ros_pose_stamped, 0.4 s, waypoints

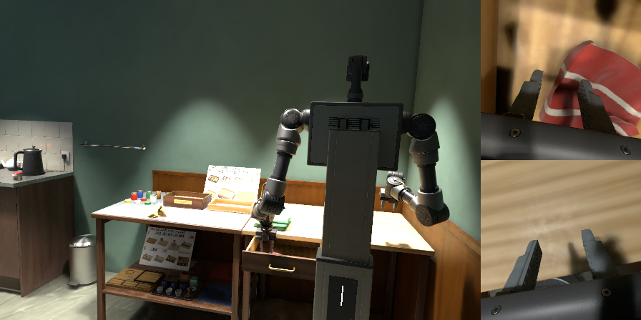R 458 -225 981, 47 2 -88, 4 -100 0, 48. L 251 391 730, 11 -4 -99, 4 -100 4, 42. Base. Camera -1463 43 1423, 95 29 -12, 29 -96 3
right_pose: {position: {x: 0.4577, y: -0.2247, z: 0.9814}, orientation: {x: -0.970, y: -0.021, z: -0.243, w: 0.005}}
right_gripper: {position: 0.0481}
left_pose: {position: {x: 0.2505, y: 0.3905, z: 0.7297}, orientation: {x: 0.998, y: 0.022, z: 0.057, w: 0.020}}
left_gripper: {position: 0.0420}
base: {forward: 0.0000, left: 0.0000, turn_left: 0.000}

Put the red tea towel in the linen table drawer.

right_pose: {position: {x: 0.4579, y: -0.2247, z: 0.9814}, orientation: {x: -0.970, y: -0.021, z: -0.242, w: 0.005}}
left_pose: {position: {x: 0.2216, y: 0.3636, z: 0.7902}, orientation: {x: 0.997, y: -0.022, z: 0.042, w: -0.063}}
left_gripper: {position: 0.0600}
base: {forward: 0.0000, left: 0.0000, turn_left: 0.001}
